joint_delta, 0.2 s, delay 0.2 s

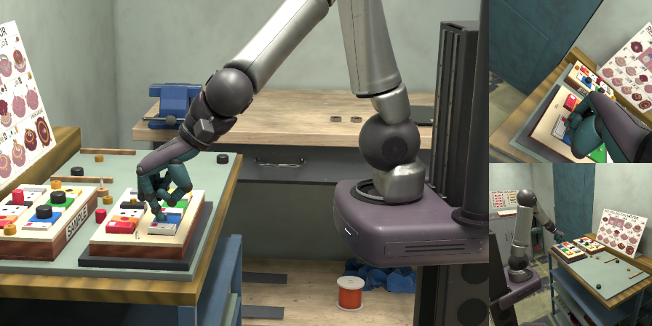R joints 6 16 37 113 -59 38 83, 498 156 87, 0 0 -100, 98 -21 0, 0, tips 22 45 80, 17 48 124, 6 44 74, -10 40 67, -22 39 60. Torso joints 624. Base. Camera 509 1387 547, -12 -95 -29, -99 12 0

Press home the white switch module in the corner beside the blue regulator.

R482522480513452484548500t500500500i500501500m500500501r500500500l500500500 B500500500
